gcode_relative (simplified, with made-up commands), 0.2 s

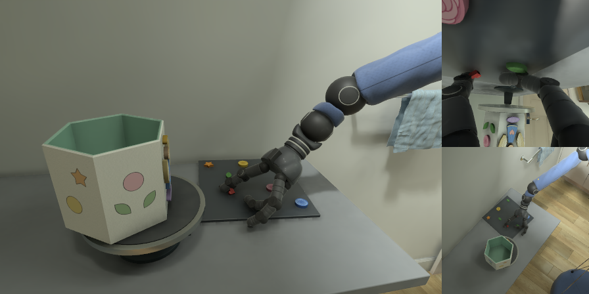R 734 -195 22, 7 74 -67, -100 9 -1, 93, tips 0 -94 175, 15 -17 149, -15 59 178. Camera 346 129 408, 76 -50 -42, -54 -84 2

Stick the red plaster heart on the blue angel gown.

G91 G1 X0.0 Y0.1 Z0.0 A0.0 B0.0 C0.0 S75.4
M100 (thumb) 0.0 2.4 1.1
